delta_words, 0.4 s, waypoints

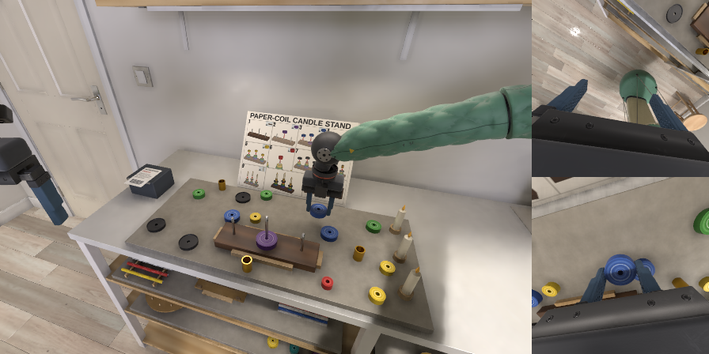R 164 504 585, 0 100 0, 95 0 -30, 51. L -377 259 283, 0 100 0, 100 0 4, 110. Camera 586, 0 55 83, 100 0 0

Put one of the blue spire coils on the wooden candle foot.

R left 66 up 55 near 129 tipaway 0 close 10 L right 0
